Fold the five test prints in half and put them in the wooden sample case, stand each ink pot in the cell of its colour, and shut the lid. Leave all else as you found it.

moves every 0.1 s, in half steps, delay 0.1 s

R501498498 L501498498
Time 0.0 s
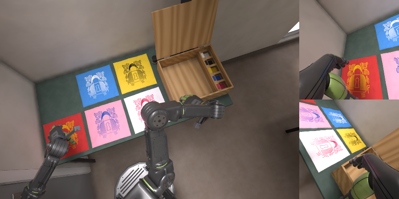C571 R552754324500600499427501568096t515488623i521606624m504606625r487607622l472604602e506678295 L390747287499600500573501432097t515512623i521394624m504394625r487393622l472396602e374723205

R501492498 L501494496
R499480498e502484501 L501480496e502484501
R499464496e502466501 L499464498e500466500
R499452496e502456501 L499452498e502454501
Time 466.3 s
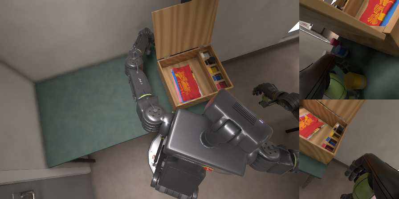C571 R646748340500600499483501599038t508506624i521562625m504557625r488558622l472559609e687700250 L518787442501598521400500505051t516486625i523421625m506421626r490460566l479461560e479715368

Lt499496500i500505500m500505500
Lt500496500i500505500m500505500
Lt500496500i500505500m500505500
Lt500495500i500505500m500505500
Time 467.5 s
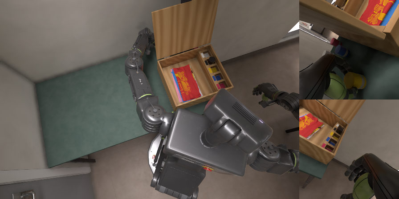C571 R646748340500600499483501599038t508506624i521562625m504557625r488558622l472559609e687700250 L518787443501598521400500505035t515479624i523429625m506430625r490460562l479461556e480715368

Lr500500497l500500498
Lt501484497i499507499m500508498r500500497l500500498
hold
Lr500499498l500499498
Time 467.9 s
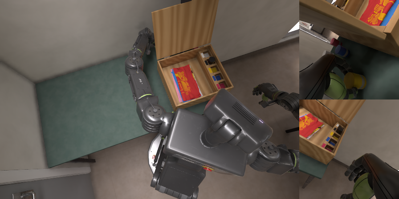C571 R646748340500600499483501599038t508506624i521562625m504557625r488558622l472559609e687700250 L518787443501598521400500505035t515479624i523430625m506430625r491461559l479461553e480715368

hold
hold
Lr499499499l500499499
hold
hold
Lr500499499l500499499
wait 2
L494488494r500498499
L485478489498500499500
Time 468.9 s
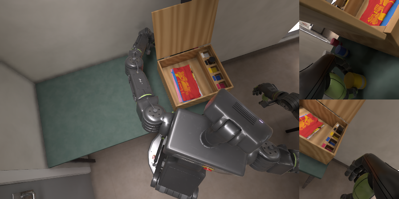C571 R646748340500600499483501599038t508506624i521562625m504557625r488558622l472559609e687700250 L517787442501598521400500505035t515479624i523429625m506430625r490458556l478458551e479715368

L472470483
L461470478e452474485
L444472472500498500500
L432476469
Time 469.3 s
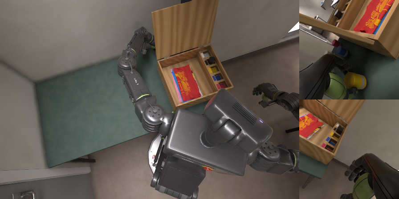C571 R646748340500600499483501599038t508506624i521562625m504557625r488558622l472559609e687700250 L511782439501598521400500505035t515479624i523429625m506430626r490457555l478458551e471711366

L427480465
L429482464500498500500
L436478464500496500500
L443472462500494500500
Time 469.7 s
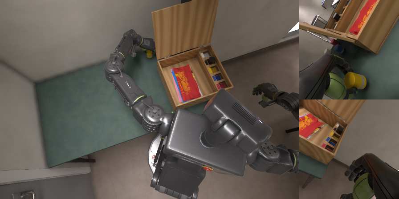C571 R646748340500600499483501599038t508506624i521562625m504557625r488558622l472559609e687700250 L493777431500598521400500502035t515479624i523429625m506430626r490457556l478458551e454706356

L451468449498490499500
L458462439498488499500
L467458429500488500500
L480458427500488500500
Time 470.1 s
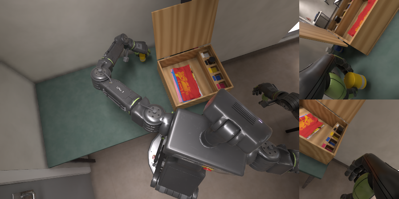C571 R646748340500600499483501599038t508506624i521562625m504557625r488558622l472559609e687700250 L484771420499598520400500495035t515479624i523429625m506430626r490457556l478458551e444702346

L500460431500484500500
L517460436500480500500
L530458436500476500500
L539458433499474498500
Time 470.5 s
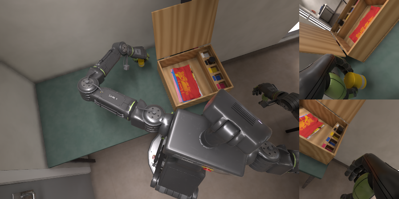C571 R646748340500600499483501599038t508506624i521562625m504557625r488558622l472559609e687700250 L486762404495598521402499479035t515479624i523429625m506430626r490457556l478458551e432695327

L546462432499474498500
L548464437498472499500
L549472450500472500500
L550482461498474499500
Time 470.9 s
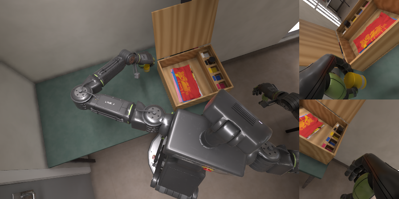C571 R646748340500600499483501599038t508506624i521562625m504557625r488558622l472559609e687700250 L496755391491598519408500460035t515479624i523429625m506430626r490457555l478458551e429693319

L556486473498476499500
L563488484498478499500
L574490491500478500500
L583490496500476500500
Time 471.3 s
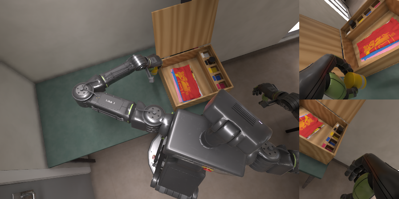C571 R646748340500600499483501599038t508506624i521562625m504557625r488558622l472559609e687700250 L509752387488598517417499445035t515479624i523429625m506430626r490457555l478458551e431695326

L585492501500476500500e542514588
L589492504501476498500e559510595
L588492506501478498500
L586496505500478500500
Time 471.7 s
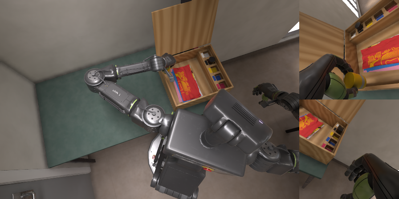C571 R646748340500600499483501599038t508506624i521562625m504557625r488558622l472559609e687700250 L529751388486598515428500431035t515479624i523429625m506430626r490457555l478458551e443698346

L582496506500476500500
L578496505500474500500
L574498506500472500500
L573500508500472500500e599508559
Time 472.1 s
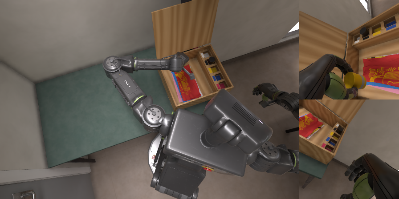C571 R646748340500600499483501599038t508506624i521562625m504557625r488558622l472559609e687700250 L546751390483598512442500418035t515479624i523429625m506430626r490457555l478458551e463701363

L575500508500472500500e603502552
L574500510502472501500
L572500511502472501500
L570500511500472500500
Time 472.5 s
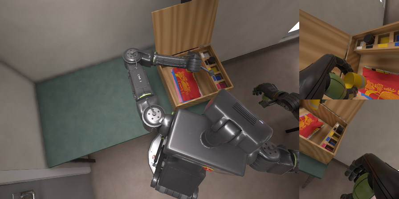C571 R647748340500600499483501599038t508506624i521562625m504557625r488558622l472559609e687700250 L563751392481598508461500408035t515479624i523429625m506430626r490457555l478458551e485702372

L568500510500472500500
L566502510500472500500
L562502510501472498500
L560502510502472499500
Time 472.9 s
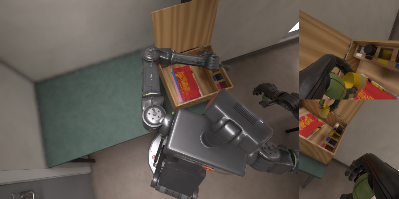C571 R647748340500600499483501599038t508506624i521562625m504557625r488558622l472559609e687700250 L578752394480598503482499402035t515479624i523429625m506430626r490457555l478458551e506705374

L556502509502472501500
L552504507500472500500e581502489
L548506506500474500500e577496486
L546508506502474501500
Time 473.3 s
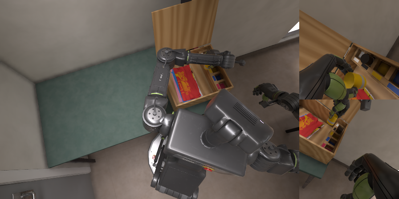C571 R647748340500600499483501599038t508506624i521562625m504557625r488558622l472559609e687700250 L589753396479598499501499400035t515479624i523429625m506430626r490457555l478458551e519705373

L544510507502472499500
L541516508501472498500
L533524510500480500500
L527530508502488501500
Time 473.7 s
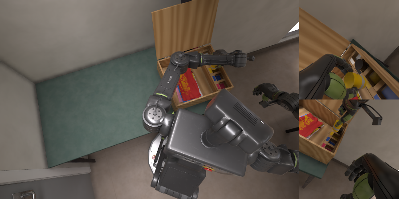C571 R647748340500600499483501599038t508506624i521562625m504557625r488558622l472559609e687700250 L599757398480598495521499402035t515479624i523429625m506430626r490457555l478458551e535706368

L519530506502492499500
L511526503501496498500
L501514502
L498502499t501485497i500508498
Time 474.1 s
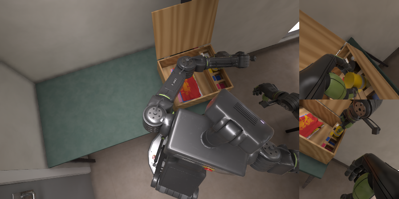C571 R647748340500600499483501599038t508506624i521562625m504557625r488558622l472559609e687700250 L603763399480598494526500404035t515479624i523429625m506430626r490457556l478458551e543710364

hold
hold
L498500499
L500504500
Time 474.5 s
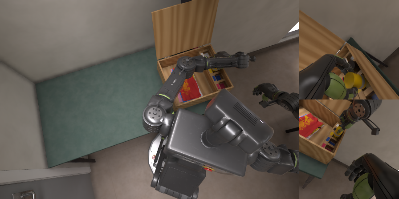C571 R647748340500600499483501599038t508506624i521562625m504557625r488558622l472559609e687700250 L603764399480598494526500404034t515479624i524430625m507430625r490457555l478458551e543710363

L501508498
L501508498
L499508498
L499508498
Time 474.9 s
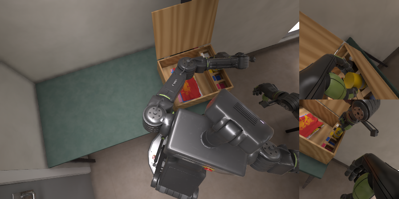C571 R647748340500600499483501599038t508506624i521562625m504557625r488558622l472559609e687700250 L604766399480598494526500404034t515479624i524430625m507430625r490457555l478458551e544711363

L498508499
L496508499
L497508497
L496508499
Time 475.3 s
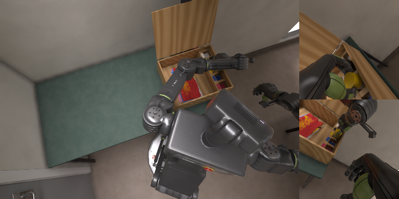C571 R647748340500600499483501599038t508506624i521562625m504557625r488558622l472559609e687700250 L604769399480598494526500404034t515479624i524430625m507430625r490457555l478458551e544712362

L498508499
L499508498
L497508497
L496508499
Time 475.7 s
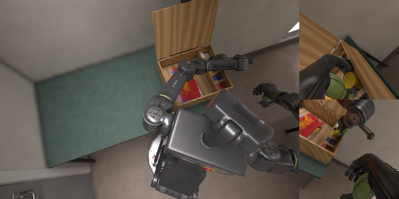C571 R647748340500600499483501599038t508506624i521562625m504557625r488558622l472559609e687700250 L604771399480598495526500404034t515479624i524430625m507430625r490457555l478458551e544714361

L496506499
L496496499t502485497
L496496499
hold
